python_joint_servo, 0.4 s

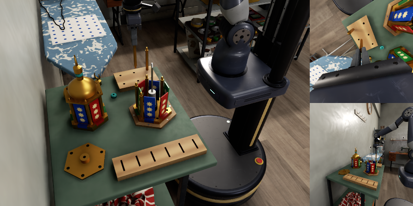R joints 15 20 93 -1 66 -4, 442 -103 182, 0 -1 -100, 18 98 -1, 7. Torso joints 480. Base. Camera 671 752 683, -25 -68 -68, -94 34 0
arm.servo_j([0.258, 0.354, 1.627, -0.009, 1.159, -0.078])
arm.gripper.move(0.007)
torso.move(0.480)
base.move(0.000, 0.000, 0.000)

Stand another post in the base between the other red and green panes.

arm.servo_j([0.088, 0.217, 1.574, -0.005, 1.351, 0.123])
arm.gripper.move(0.000)
